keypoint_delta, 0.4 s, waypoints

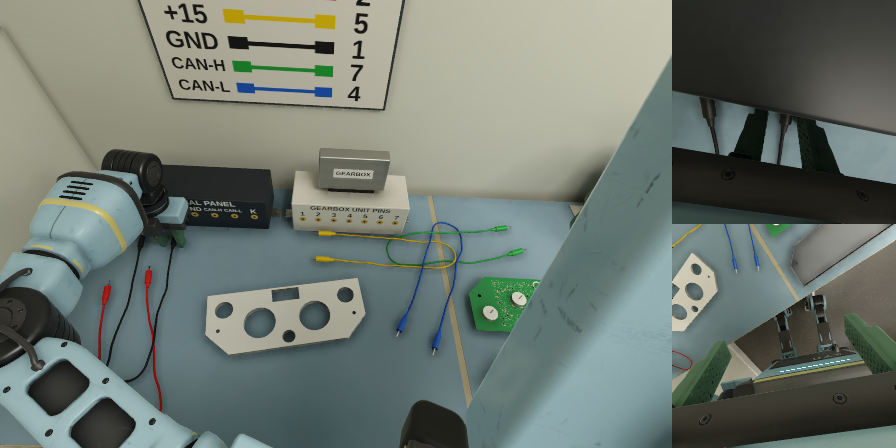R 273 224 158, 0 100 0, 93 0 -36, 110. L -322 650 442, 0 100 1, 100 0 -2, 28. Base. Camera 662, 4 79 61, 100 -5 0

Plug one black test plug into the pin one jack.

R499500501 L499503500474500500531500499 B500500500
